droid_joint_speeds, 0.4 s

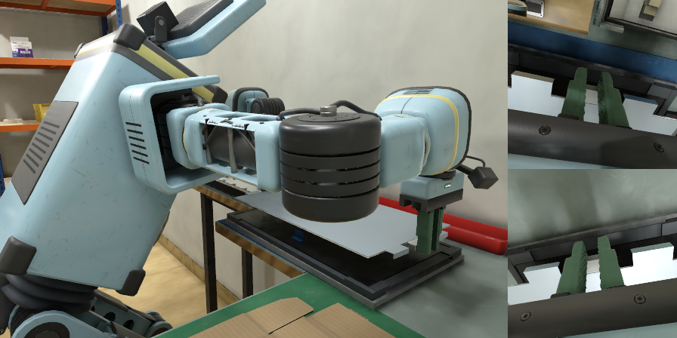R joints 129 100 -94 112 -91 95 -74, 352 -554 73, -1 -2 -100, -100 7 1, 14. L joints 127 -1 -92 97 95 -88 5, 393 -89 72, 0 2 -100, 100 -6 0, 14. Torso joints 337. Base. Camera -221 -806 332, 61 77 -22, 78 -62 -2

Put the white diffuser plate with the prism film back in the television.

[-0.07, -0.18, -0.02, 0.18, 0.01, -0.07, 0.36, 0.87, -0.03, 0.31, -0.04, 0.22, -0.03, 0.03, -0.09, 0.87, 0.018, 0.000, 0.000, 0.000]
